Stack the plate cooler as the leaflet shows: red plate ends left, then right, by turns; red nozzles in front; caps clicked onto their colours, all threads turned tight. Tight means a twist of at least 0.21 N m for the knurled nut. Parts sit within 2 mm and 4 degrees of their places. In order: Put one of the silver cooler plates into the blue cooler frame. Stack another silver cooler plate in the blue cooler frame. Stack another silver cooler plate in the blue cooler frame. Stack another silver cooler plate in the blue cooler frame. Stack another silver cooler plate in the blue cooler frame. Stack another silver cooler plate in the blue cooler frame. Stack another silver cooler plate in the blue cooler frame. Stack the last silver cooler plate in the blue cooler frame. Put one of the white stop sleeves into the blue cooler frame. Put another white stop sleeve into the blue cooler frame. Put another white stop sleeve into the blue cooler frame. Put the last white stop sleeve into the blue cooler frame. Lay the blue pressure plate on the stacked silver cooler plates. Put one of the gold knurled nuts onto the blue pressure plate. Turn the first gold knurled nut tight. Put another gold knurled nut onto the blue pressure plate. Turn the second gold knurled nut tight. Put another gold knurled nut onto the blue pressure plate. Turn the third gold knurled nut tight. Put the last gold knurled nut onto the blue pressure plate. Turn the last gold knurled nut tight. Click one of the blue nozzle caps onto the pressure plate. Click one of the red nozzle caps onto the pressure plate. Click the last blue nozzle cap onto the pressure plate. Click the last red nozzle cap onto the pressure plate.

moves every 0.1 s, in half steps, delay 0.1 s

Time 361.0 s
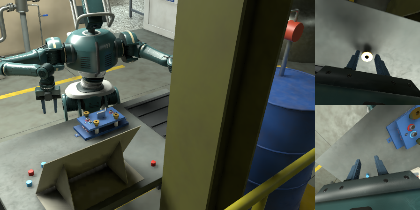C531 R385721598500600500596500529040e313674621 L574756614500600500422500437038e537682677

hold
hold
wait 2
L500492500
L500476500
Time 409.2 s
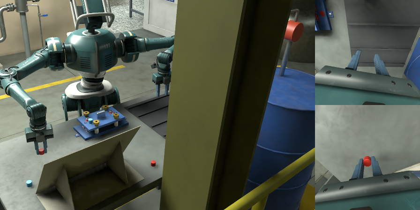C531 R390742554499600500591501540022e334680605 L520720656500600500589500545040e550664725

R562480621
R561480621
R562480621
R564478622
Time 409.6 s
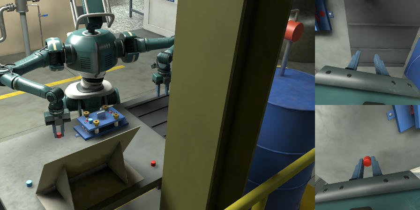C531 R405737584500600500591500540022e332678606 L520720656500600500589500545040e550665725

R563478620
R563480620
R561482614
R555484603
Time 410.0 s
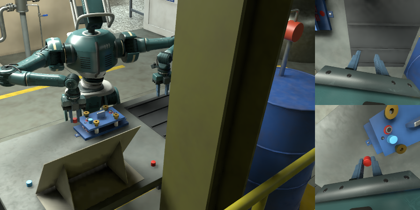C531 R417733607500600500591500540022e343676602 L520720656500600500589500545040e550665725

R541490581e560490483
R528498556e546488490
R516508529e527500494
R507512510
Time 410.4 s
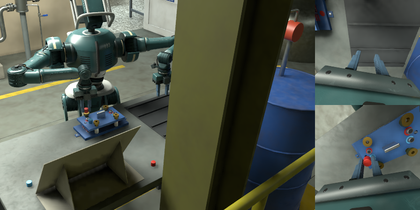C531 R425732623500600501591500540022e353675599 L520720656500600500589500545040e550664725

R502510501
hold
R500502500
hold
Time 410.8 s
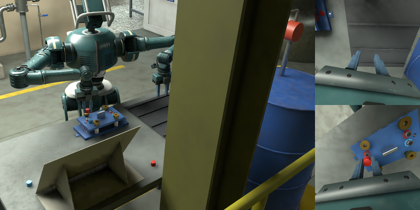C531 R425733624500600501591500540022e353676599 L520720656500600500589500545040e550664725

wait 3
R498506499
R499514497
R499524497498498499500
R500530500
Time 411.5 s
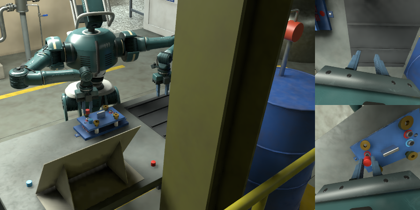C531 R425735623500600501591500541022e353678599 L520720656500600500589500545040e550663725

R500530500
R499526497
R498522499
R500516500
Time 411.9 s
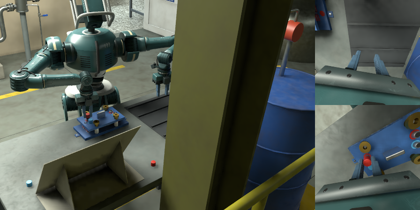C531 R424742623500600500591500541022e352681599 L520720656500600500589500545040e550663725

R500512500
R500512500
R500512500
R500512500
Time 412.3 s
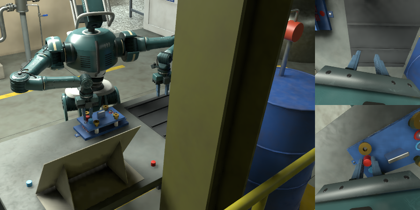C531 R425744623500600500591500541022e353682599 L520720656500600500589500545040e550663725

R500512500
R500512500
hold
hold
R500508500
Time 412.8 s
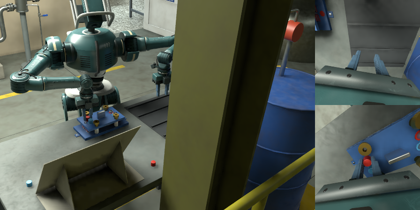C531 R425744623500600500591500541022e353682599 L520720656500600500589500545040e550663725

R500504500
R500500500
R500496500
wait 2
R500500500
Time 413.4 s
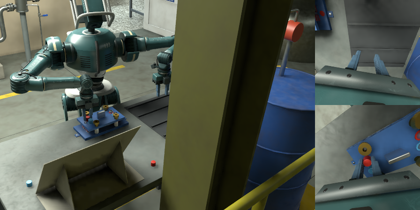C531 R425744623500600500591500541022e353682599 L520720656500600500589500545040e550664725

hold
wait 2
R500500500500500500510
R500500500500500500509
hold
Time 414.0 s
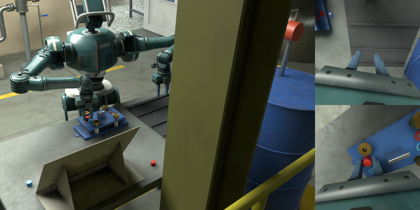C531 R425744623500600500591500541031e353682599 L520720656500600500589500545040e550663725

hold
R500494500
R500478500
R499458497498500499500
R497442492
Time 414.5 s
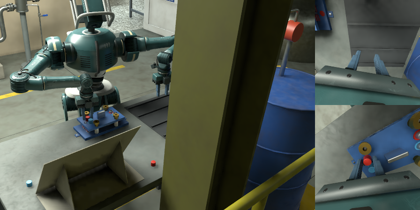C531 R425739623500600500591500541031e352680599 L520720656500600500589500545040e550663725

R490444478498502499500
R480466452495504498500
R468490423492506499500
R459504395488508497500
